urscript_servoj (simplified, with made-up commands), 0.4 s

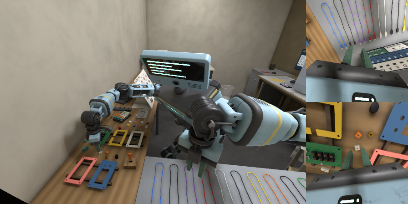R joints 138 14 -105 60 -74 85 -118, 655 -110 44, -1 -1 -100, 29 96 -1, 25. L joints 19 121 41 104 124 -100 53, 433 383 252, -1 0 -100, -34 94 0, 26. Torso joints 242. Base. Camera 699 560 645, -47 -75 -46, -85 53 -1
right: servoj([2.4040, 0.2370, -1.8369, 1.0497, -1.3001, 1.4883, -2.0681])
right: rq_move(198)
left: servoj([0.3331, 2.1150, 0.7105, 1.8228, 2.1728, -1.7500, 0.9326])
left: rq_move(195)
set_torso([0.242])
set_base([0.000, 0.000, 0.0000])

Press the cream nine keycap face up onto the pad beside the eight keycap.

right: servoj([2.3882, 0.2477, -1.8420, 1.0795, -1.3216, 1.4565, -2.0748])
